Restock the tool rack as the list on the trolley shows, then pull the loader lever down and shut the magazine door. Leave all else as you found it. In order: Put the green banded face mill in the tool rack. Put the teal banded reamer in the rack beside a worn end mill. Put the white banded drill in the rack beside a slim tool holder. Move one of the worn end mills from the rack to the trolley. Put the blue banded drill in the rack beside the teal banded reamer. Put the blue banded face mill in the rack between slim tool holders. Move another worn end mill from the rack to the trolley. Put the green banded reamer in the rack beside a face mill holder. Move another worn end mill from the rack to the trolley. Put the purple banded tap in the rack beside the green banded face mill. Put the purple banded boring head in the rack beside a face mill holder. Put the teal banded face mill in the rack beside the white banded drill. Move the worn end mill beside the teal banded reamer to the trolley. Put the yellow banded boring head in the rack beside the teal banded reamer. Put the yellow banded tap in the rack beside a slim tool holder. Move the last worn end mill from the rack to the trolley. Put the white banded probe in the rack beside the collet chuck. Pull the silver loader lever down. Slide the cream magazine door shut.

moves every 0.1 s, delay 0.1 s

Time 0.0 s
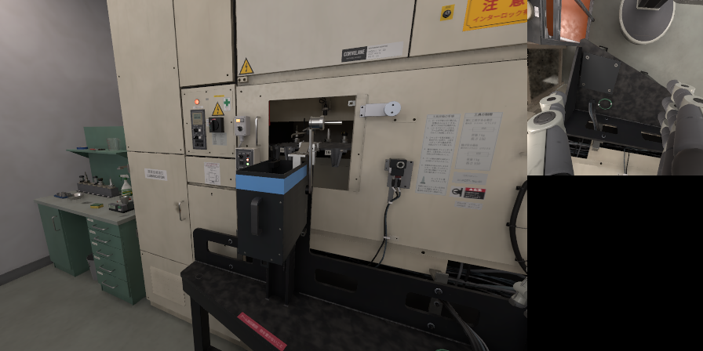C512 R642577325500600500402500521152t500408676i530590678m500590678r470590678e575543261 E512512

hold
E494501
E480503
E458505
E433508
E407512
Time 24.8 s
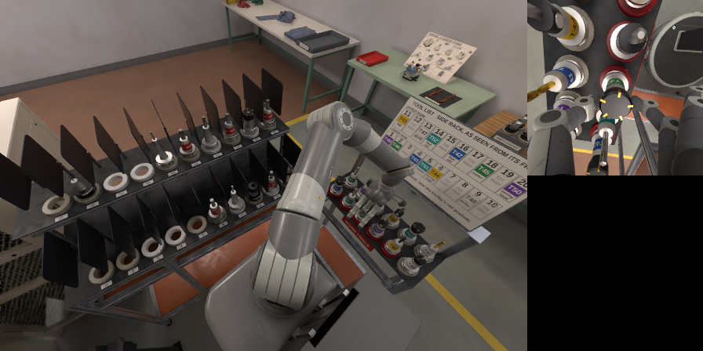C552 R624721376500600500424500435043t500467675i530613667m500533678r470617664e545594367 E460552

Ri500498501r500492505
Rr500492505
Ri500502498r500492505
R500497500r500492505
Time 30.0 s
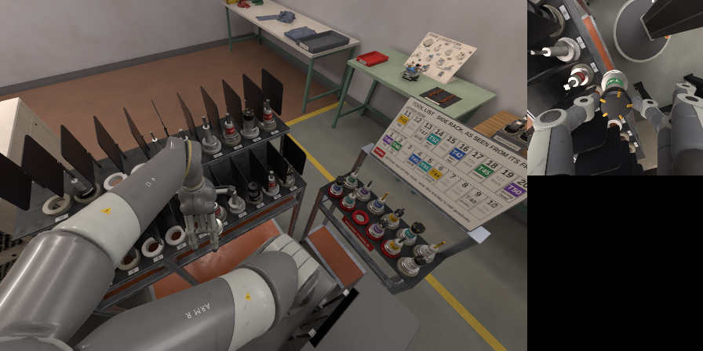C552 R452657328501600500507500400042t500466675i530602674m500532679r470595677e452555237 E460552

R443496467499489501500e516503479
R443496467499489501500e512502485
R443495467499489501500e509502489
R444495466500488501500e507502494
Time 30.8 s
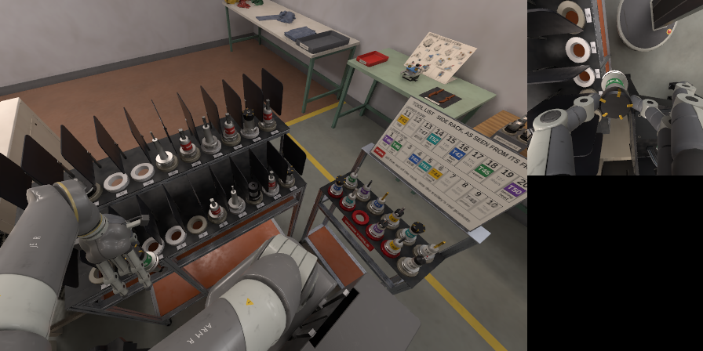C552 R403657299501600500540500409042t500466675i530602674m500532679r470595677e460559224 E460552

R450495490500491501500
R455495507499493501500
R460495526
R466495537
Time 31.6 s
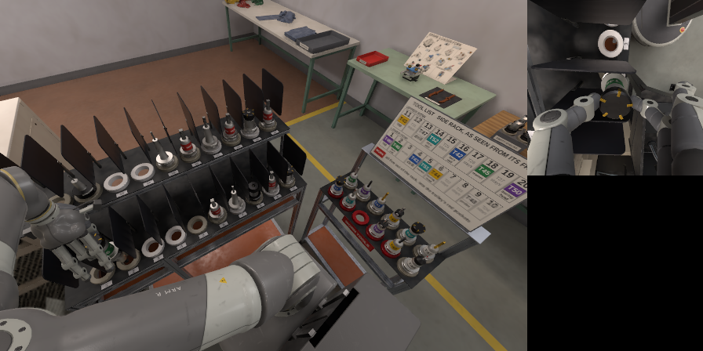C552 R371660311502600500551499414042t500466675i530602674m500532679r470595677e439568241 E460552

R499529507e488520500
R501532503e489521497
R502532502e491518498
R502526501e493513499
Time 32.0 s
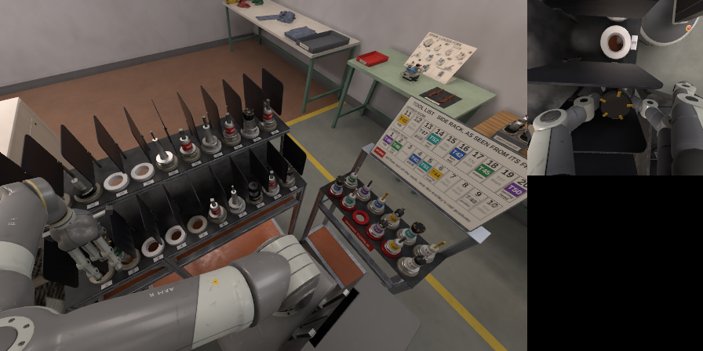C552 R369675313501600500551499414043t500466675i530602674m500532679r470595677e433576243 E460552

R501518501e495509500
R501511500e497506500
R501507500e498505500
R501507500t500515496i500503498m500476492e499502500
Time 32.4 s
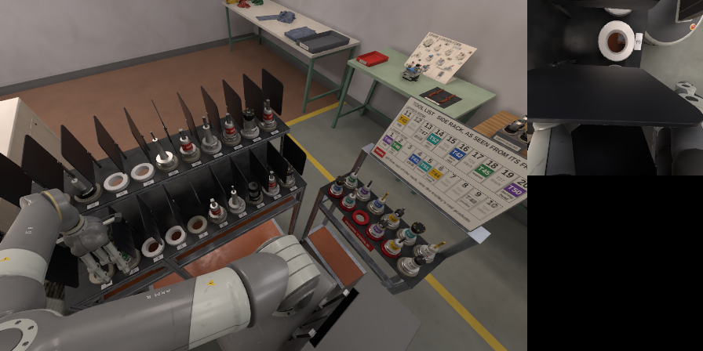C552 R369685314501600500551499414043t500466675i530602674m500532679r470595677e430582243 E460552

R502503500t500501500i500501500m500498500
Rt500499500m500501500
Rt500498500m500503500
Rt500497500m500503500
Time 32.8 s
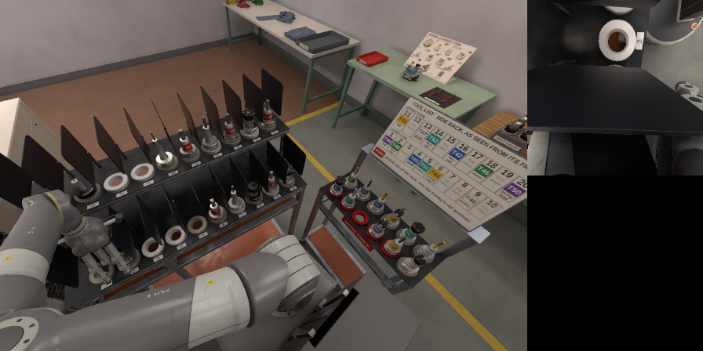C552 R369686314500600500551500414046t500464676i530602674m500534679r470595677e429583243 E460552

Rt500493500i500505497m500507500r500507497
Rt500490500i500513491m500508500r500517491
Ri500511493r500521487
Rt500496500i500513490r500519487
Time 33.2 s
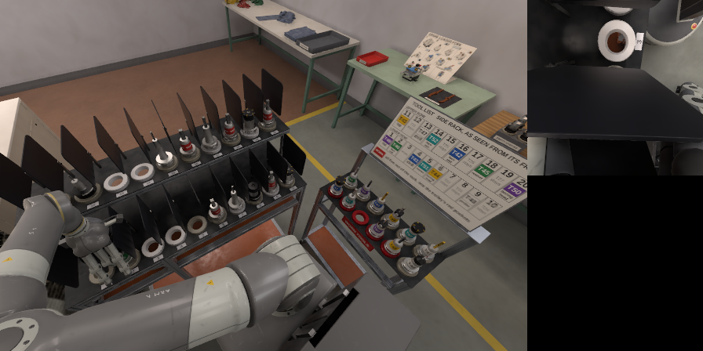C552 R369686314500600500551500414060t500457676i530609669m500541679r470605672e429583243 E460552

R501499500i500509493r500512491
R501492500i500507494r500509492
R500482500i500507494r500506495
R500466500
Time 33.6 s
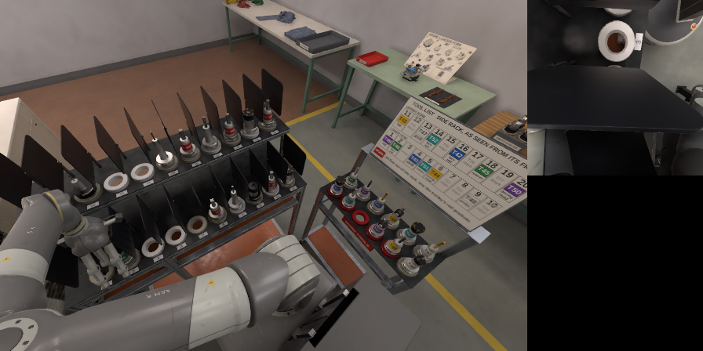C552 R369684314500600500551500414065t500455676i530619662m500543678r470621660e429582243 E460552

R501453500
R505446503
R511446506i500501499m500499499e517473501
R525457512500504500500t500503500i500499500m500494499r500499501e517477499
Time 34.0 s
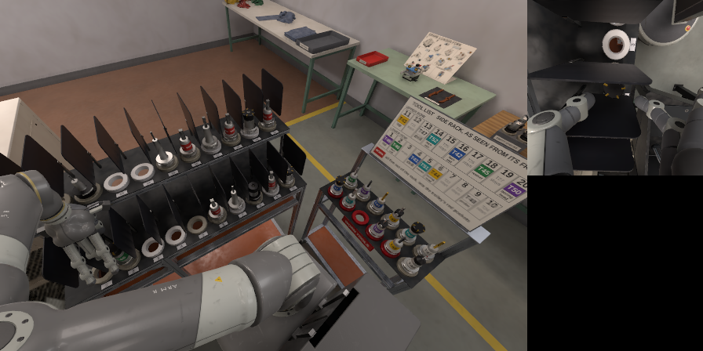C552 R371663314500600500551500414065t500455676i530624658m500543678r470624657e434572244 E460552

R539473519500507500500i500500499m500498500r500500499
R551487525500509500500t500504500i500499500m500494500r500499500
R557495528500510499500t500502500i500502499m500500501r500501499
R560500529500510499500
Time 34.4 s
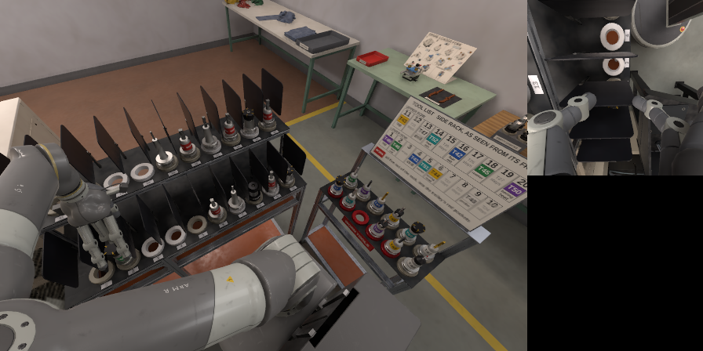C552 R389653323499600500541501409057t500457676i530623657m500538678r470623658e442562243 E460552

R560501529500509499500t500502500m500501500e505493503
R561500529500509499500e502495506
R560500529500510499500t500502500m500499500e500494509
R561500529500510499500t500503500i500499500m500494499r500498501e498494513
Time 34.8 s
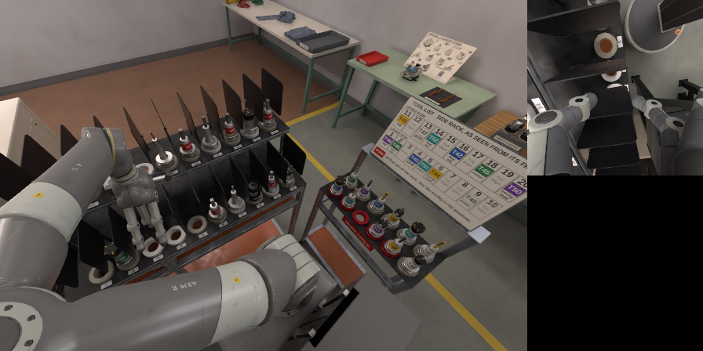C552 R415653336499600500528500404056t500459676i530625657m500538678r470625657e445557245 E460552

R561500529500510499500i500500499m500498500r500499500
R560500529501510499500t500504499i500500499m500494499r500499501
R560500530501510499500t500502500i500503497m500500501r500502499
R560500530500509499500i500505496
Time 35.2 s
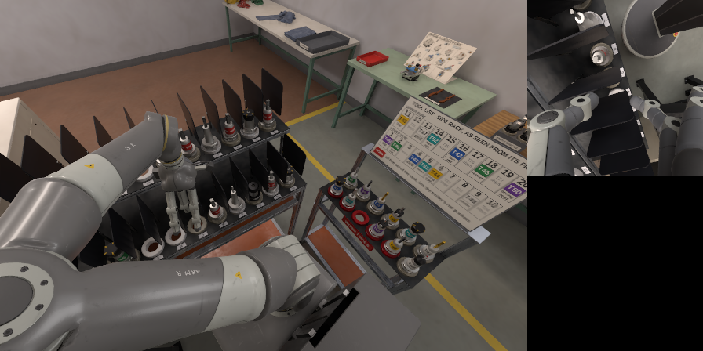C552 R442653348499600500513500401049t500462676i530619662m500534678r470624657e444554253 E460552

R560500530500509499500t500501500m500501500
R561500529501510498500t500501500i500503497
R561499528501510498500t500502500i500503497m500498499
R561499527501510499500t500503500i500502498m500494499r500499501
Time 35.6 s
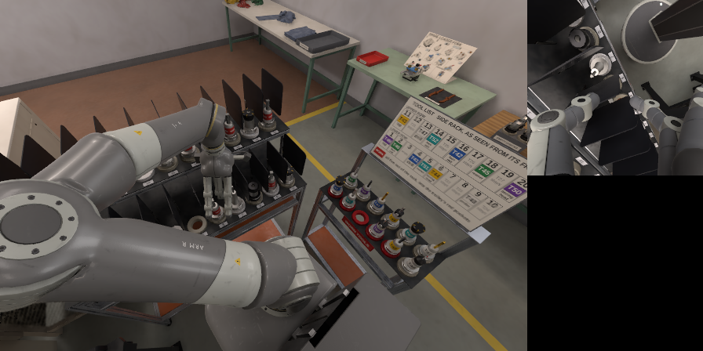C552 R468653360499600499499499400049t500463676i530621660m500534678r470625657e443551269 E460552

R563500527501510499500t500502500i500504496m500498500e502499550
R563500525501510499500t500504499i500503497m500494499e505500551
R563499523501510499500t500502500i500504496m500500501
R563499520501510499500t500503500i500504496m500496500
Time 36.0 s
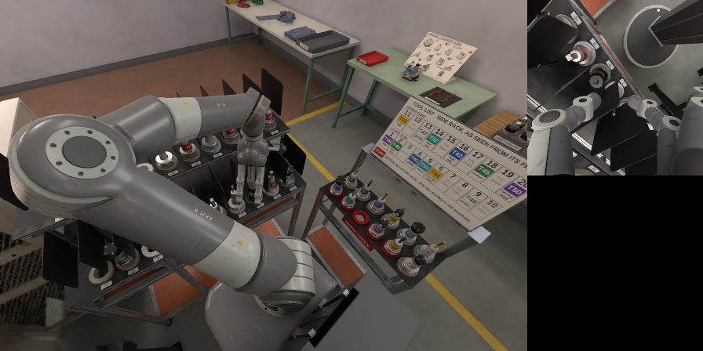C552 R495653371499600500484499401041t500466675i530620661m500530677r470624657e445549291 E460552

R563500518500509499500t500501501i500505495m500501501r500500499
R562500517500509499500t500501500i500505496m500497499
R562500515501509499500t500501500m500501500
R562500514501509498500i500503497
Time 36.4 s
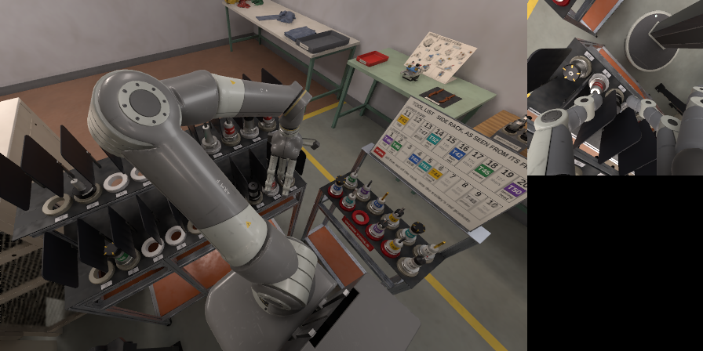C552 R522653379499600499471499404038t500467676i530620661m500528678r470621661e454548313 E460552

R563500513501510498500t500501500i500503497m500500501
R562503513501510499500t500502500m500497500
R560506512501509499500t500501500m500499500e535512542
R559511512501509499500t500502500m500496499e536517542
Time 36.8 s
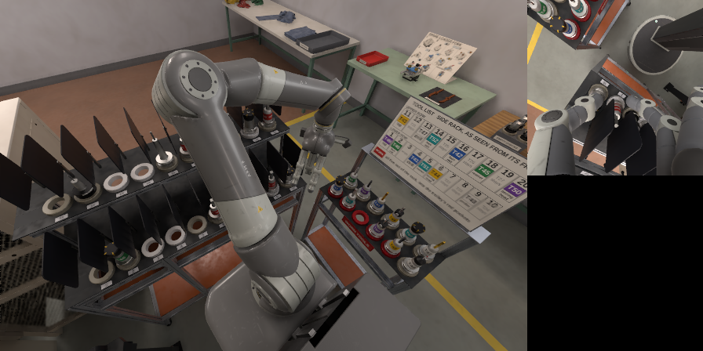C552 R549654384499600500457499410036t500468676i530620661m500528678r470619662e469550333 E460552

R558517512501510499500t500507498i500501499m500490497r500502498
R558524512501510499500t500501500i500504496m500498500r500505495
R558531511501510499500t500506499i500502498m500491498r500503497
R555537511501510499500t500499501i500505495m500502502r500507494
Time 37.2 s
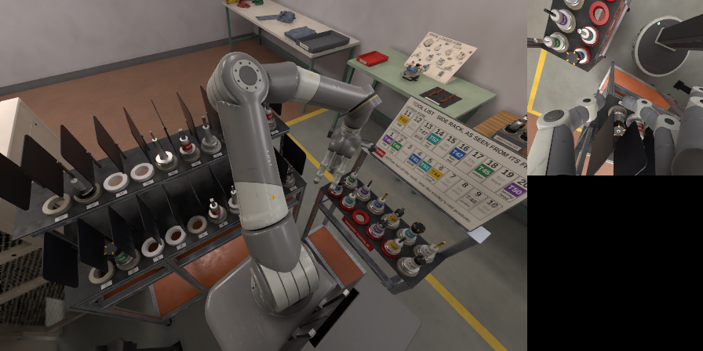C552 R574662388499600499445499417027t500472675i530619662m500522677r470618663e487558351 E460552

R551542510501510499500t500504499i500504497m500495499r500505496
R547547510501509499500t500501501i500506495m500504502r500507494
R544550509501509499500t500501501
R541550508501509499500t500499501m500501501r500502498
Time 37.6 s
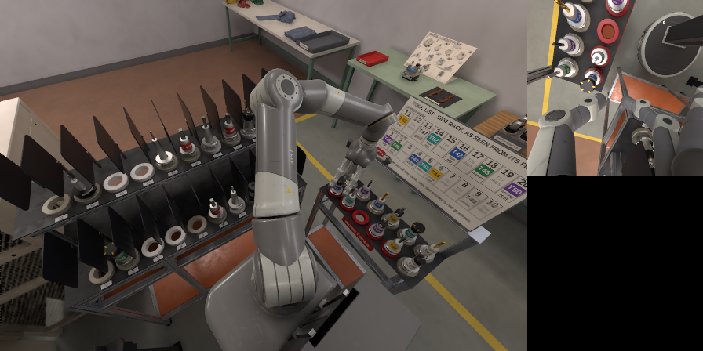C552 R596681392499600499433499426024t500474675i530623659m500521677r470623658e507572364 E460552

R537546507501508499500t500501500m500501500
R529537506501507499500t500501500
R520526505501505499500m500501500
R511515504
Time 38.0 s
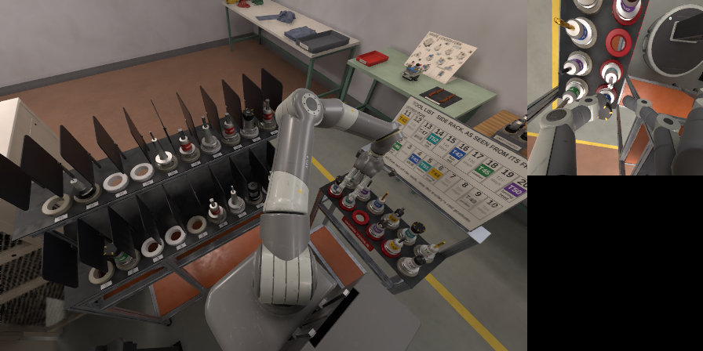C552 R611698395499600499425499434025t500474676i530624658m500523678r470624657e523587370 E460552

R504506502501501499500
hold
hold
hold
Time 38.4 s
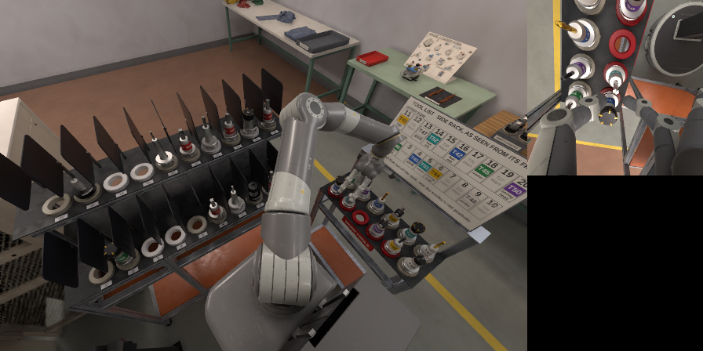C552 R613701396500600500424500435025t500474676i530624657m500523678r470625657e527590371 E460552

R500510500
R500521500
R499533500e503523506
R499540500t500504500m500496500
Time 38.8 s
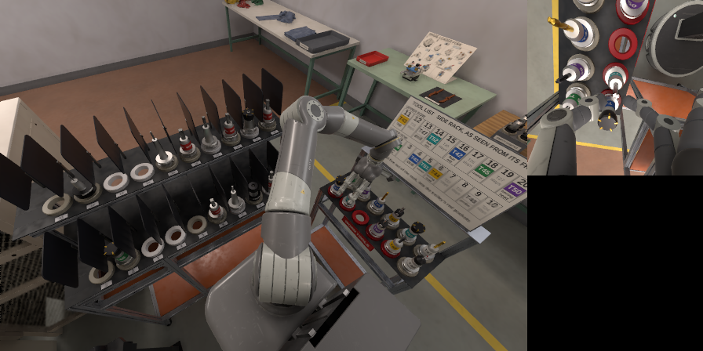C552 R613707396500600500424500435025t500474676i530624657m500523678r470625657e527593372 E460552

R500536500t500505500
R500525500m500495500
R500513499t500505500m500495500
Rt500505500m500495500
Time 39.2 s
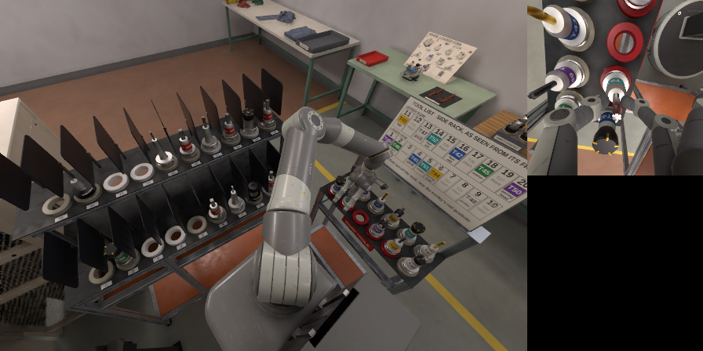C552 R612721395500600499424499435017t500479676i530624657m500519678r470625657e529603374 E460552

Rm500495500
Rt500505500m500501500
Rt500504500m500501500
Rt500502500
Rt500508497i500499501m500484494r500497503
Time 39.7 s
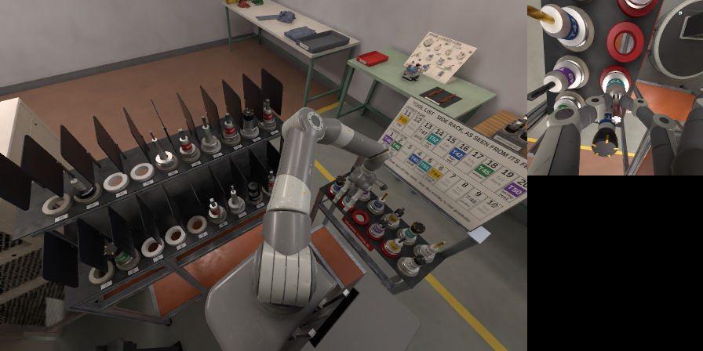C552 R613721396500600500424500435010t500484676i530624657m500518678r470625657e529604374 E460552

Rt500517492i500495504m500469486r500493506
Rt500524487i500491507m500460478r500493506
Ri500492507m500462478r500492506
Rt500524487i500492506r500492506
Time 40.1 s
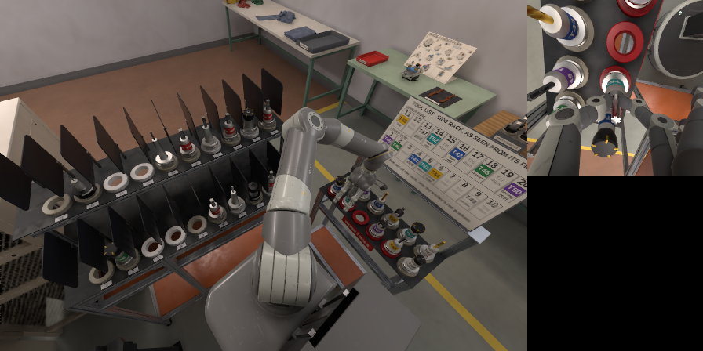C552 R613722395500600500424500435005t500486675i530618663m500514678r470619662e529604374 E460552

Ri500492506r500492506
R500498501i500492505r500492505
Ri500492505r500492505
Ri500493504r500492505
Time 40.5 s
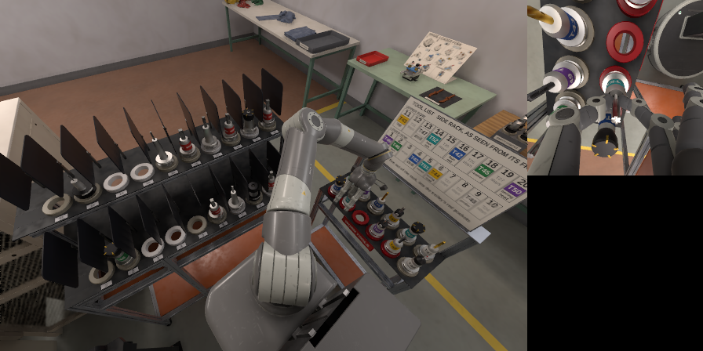C552 R613722396500600500424500435005t500486675i530609669m500514678r470609669e529604374 E460552

Ri500492504r500492505
hold
Ri500494503
R500497500i500494503
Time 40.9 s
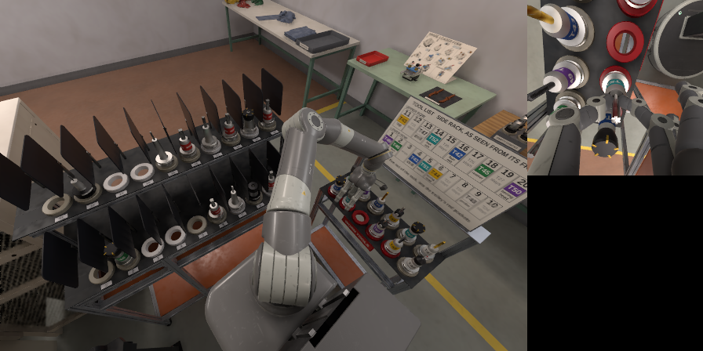C552 R613722396500600500424500435005t500486675i530600674m500514678r470600674e529604374 E460552

R500495500
R500490500
R500484500
R500474499
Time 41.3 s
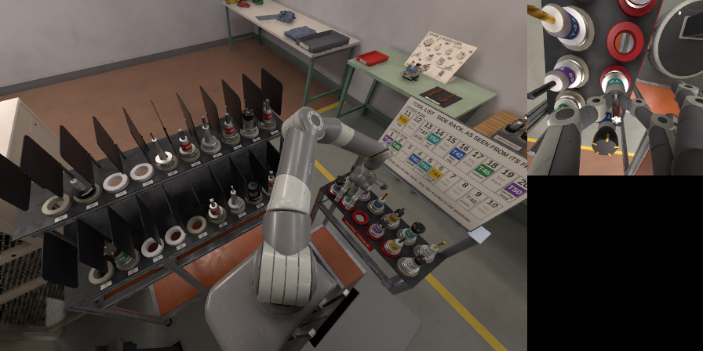C552 R612720395500600500424500435005t500486675i530595676m500514678r470600675e529603373 E460552

R500462499
R500456499
R499458499
R499466499
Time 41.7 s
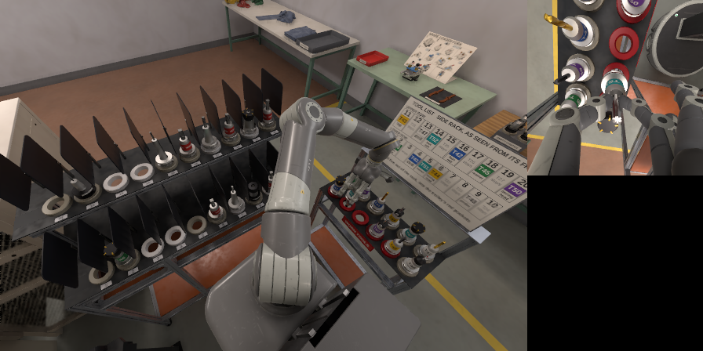C552 R613706396500600500424500435005t500486675i530595676m500514678r470600675e527595372 E460552

R499475499
R500483500
hold
hold
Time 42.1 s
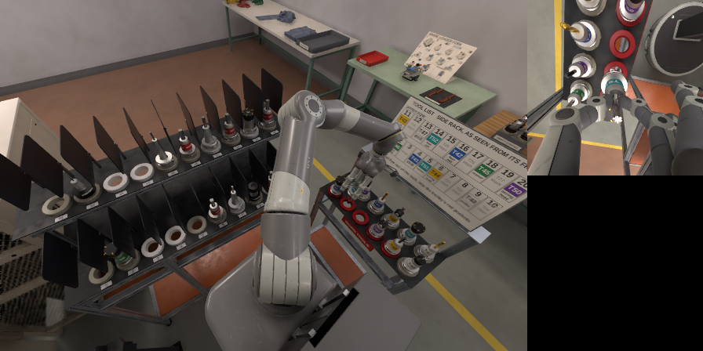C552 R612697396500600500424500435005t500486675i530595676m500514678r470600675e525589370 E460552

hold
hold
hold
R499496498
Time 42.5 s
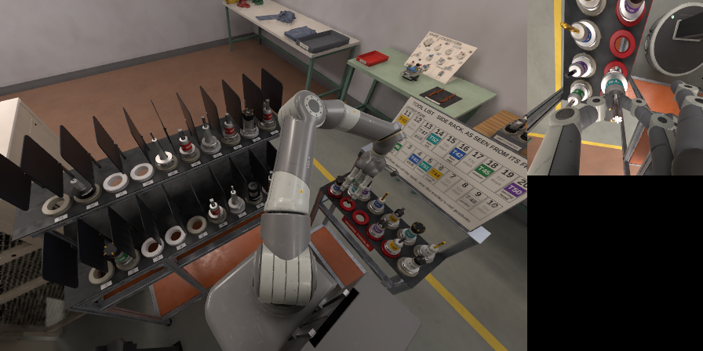C552 R612698396500600500424500435005t500486675i530595676m500514678r470600675e525589370 E460552

hold
hold
hold
R497489498
